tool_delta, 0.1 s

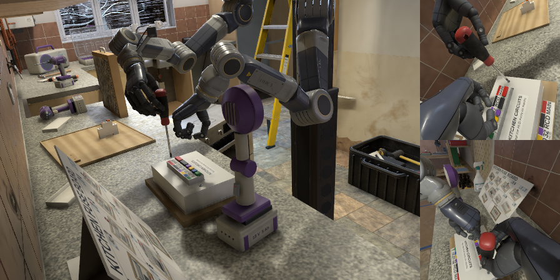R -160 252 922, 56 82 -9, -19 1 -98, 25, tips 15 28 124, 21 68 125, 4 68 125, -13 63 122, -28 65 109. L -80 337 848, 0 100 0, 98 0 -22, 0, tips 18 -37 106, 19 -57 108, 6 -43 74, -10 -40 66, -21 -39 59. Base. Camera 1402, -4 37 93, 99 10 0

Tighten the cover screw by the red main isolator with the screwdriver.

R499500500500500500485t503527490i499481494m501491497l500501500 L500500500500500500500i500500500m500500500r500500500l500500499 B500500500
